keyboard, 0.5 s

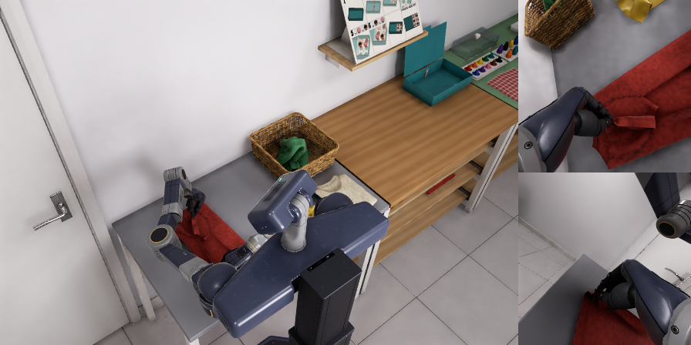R -113 1550 924, -39 87 -31, -68 -50 -54, 0, tips 16 42 124, 21 55 127, 3 50 125, -12 47 122, -28 49 109. L -268 1522 1215, -23 95 -23, -68 -32 -66, 0, tips 15 -45 123, 22 -50 126, 6 -47 125, -13 -47 121, -27 -49 109. Base. Camera 2389, 0 73 69, 100 0 0

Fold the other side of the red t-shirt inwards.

R> d6 f6 w5 k3 j3 L> d22 f25 w18 k2 j2
